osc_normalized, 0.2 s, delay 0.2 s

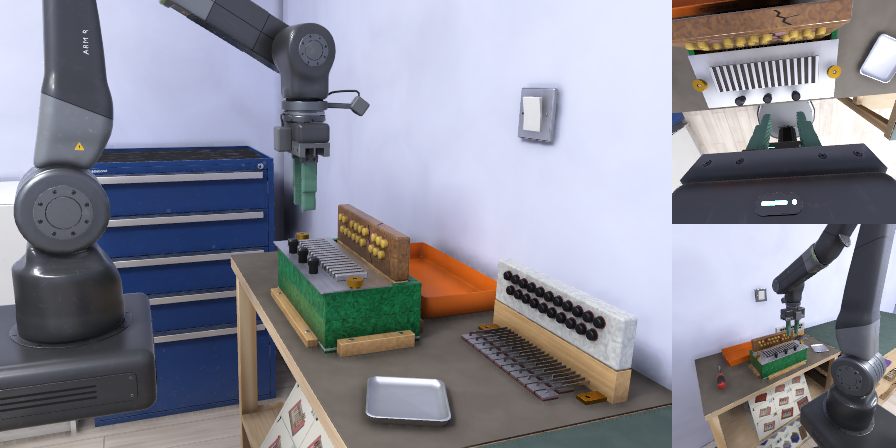R 408 -19 211, 0 0 -100, 0 -100 0, 36. Base. Camera 161 -893 387, 32 92 -23, 95 -32 1

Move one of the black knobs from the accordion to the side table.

[0.018, -0.057, -0.177, -0.001, 0.004, 0.014, 0.35, 0.000, 0.000, 0.000]
